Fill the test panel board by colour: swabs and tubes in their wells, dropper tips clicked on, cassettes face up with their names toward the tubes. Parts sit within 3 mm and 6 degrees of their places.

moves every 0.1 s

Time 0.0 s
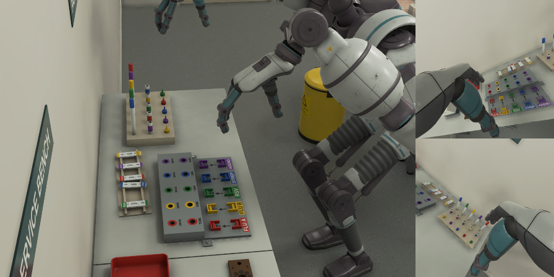C535 R484684672500600500406500467119t521486652i530630654m506630655e503665792 L528686541500600500594500533119t522514652i530370654m506370654e640700524

hold
Li499500500m500502500
Li497500500m500524498
Li495500500m500553482
Li494500499m502565454
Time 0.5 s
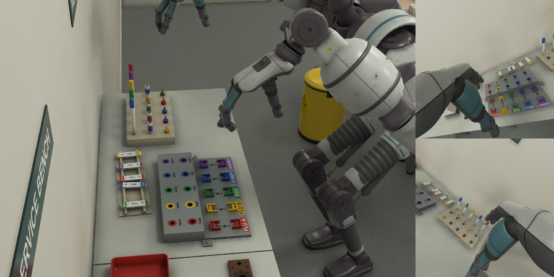C535 R484684672500600500406500467119t521486652i530630654m506630655e503665792 L528686541500600500594500533108t522514652i527370653m506400650e640700524

Li495500499m503546450
Li497498499m502519466
hold
Lm500502492
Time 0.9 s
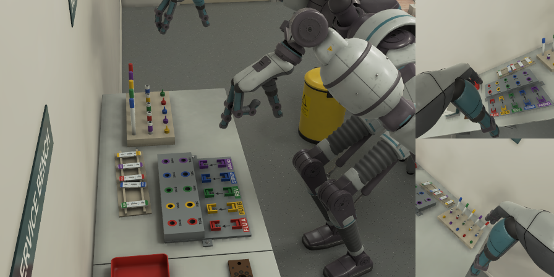C535 R484684672500600500406500467119t521486652i530630654m506630655e503665792 L528686541500600500594500533085t522514652i522372653m508445599e640700524

Li500501500m500500494
R497500507 Lt500497501i500505501
R493500518 Lt500493501i500507501
R490500527 Lt500490501i500509501
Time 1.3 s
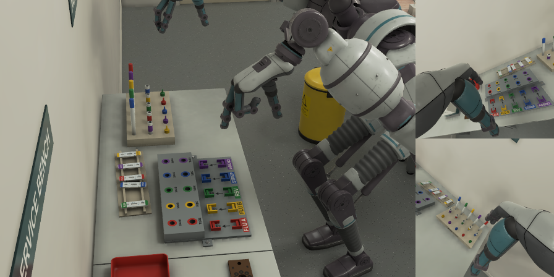C535 R483684675500600500406500467119t521486652i530630654m506630655e504666794 L528686541500600500594500533079t522510653i522376654m508445593e640700524

R489500530 Lt500490500i500510500
R492500522 Lt499490500i499510500
Lt499490500i499510500
Lt500490500i500510499
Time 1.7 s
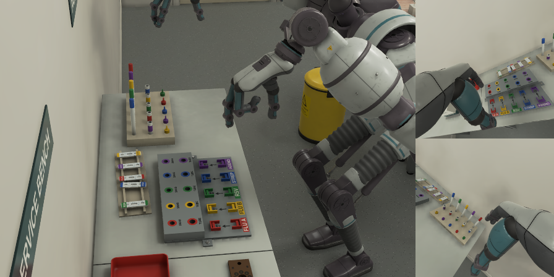C535 R480684685500600499406500467119t521486652i530630654m506630655e507669802 L528685541500600500594500533059t521497653i521390654m508445593e640700524

R500500499 Lt501491499i501510494
R500500500 Lt501490493i502510488
Lt502489485i502509484
Lt502490483i502508488
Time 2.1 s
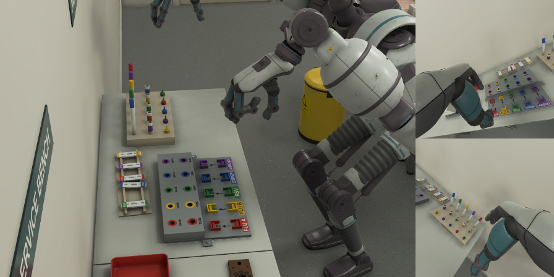C535 R480684684500600500406500467119t521486652i530630654m506630655e507669802 L528686541500600500594500533036t523482646i523405642m508445593e640700524

Lt502494488i502508494
Lt501494494i501503498
Lt500496498i501503499
Li500502500
